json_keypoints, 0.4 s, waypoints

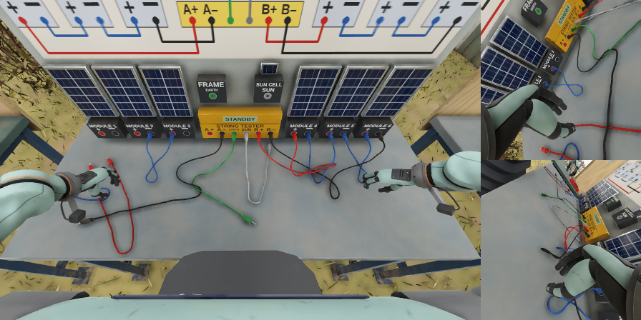R 348 -411 89, 13 -6 -99, 42 91 0, 26, tips 12 20 104, 18 58 105, 3 58 105. L 329 373 121, 7 11 -99, -94 34 -3, 26, tips 13 -20 104, 18 -59 105, 3 -59 105. Base. Head 0 54. Camera 71 0 631, 57 0 -82, 0 -100 0
{"right": {"points": [332.3, -403.2, 207.9, 338.3, -431.4, 89.2, 357.7, -389.7, 89.2], "thumb": [12.5, 19.8, 104.4], "index": [17.6, 58.4, 104.9], "middle": [3.0, 58.4, 105.3]}, "left": {"points": [320.9, 359.6, 240.0, 307.2, 380.7, 120.4, 350.7, 364.8, 121.6], "thumb": [12.7, -19.8, 104.5], "index": [18.1, -58.5, 105.2], "middle": [3.1, -59.0, 105.1]}, "base": [0.0, 0.0, 0.000], "head": [-0.001, 0.944]}

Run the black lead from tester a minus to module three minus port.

{"right": {"points": [331.9, -403.2, 208.2, 338.0, -431.4, 89.5, 357.3, -389.8, 89.5], "thumb": [12.7, 19.9, 104.1]}, "left": {"points": [278.1, 454.4, 197.7, 257.5, 466.1, 77.8, 303.6, 470.4, 79.3], "thumb": [12.8, -19.9, 104.5], "index": [18.1, -58.6, 105.2], "middle": [3.1, -59.6, 105.8]}, "base": [0.2, 0.1, 0.000]}
